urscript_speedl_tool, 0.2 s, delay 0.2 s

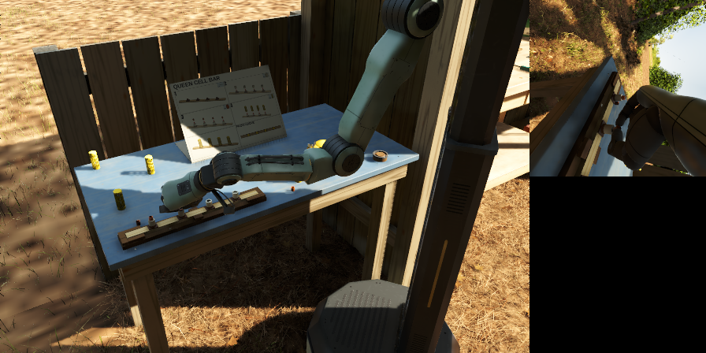R -269 743 1015, -22 75 63, -94 0 -33, 1, tips 23 40 128, 25 67 130, 8 53 78, -13 49 70. Base. Camera 1641, -1 53 85, 100 2 0

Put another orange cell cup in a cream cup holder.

speedl(in_tool([-0.008, -0.001, -0.009, 0.01, 0.63, -0.01]), a=5)
rq_move(255)
set_thumb([0.000, 0.000, 0.000])
set_index([0.000, 0.000, 0.000])
set_middle([0.000, 0.000, 0.000])
set_ring([0.000, 0.000, 0.000])
set_base([0.000, 0.000, 0.00])
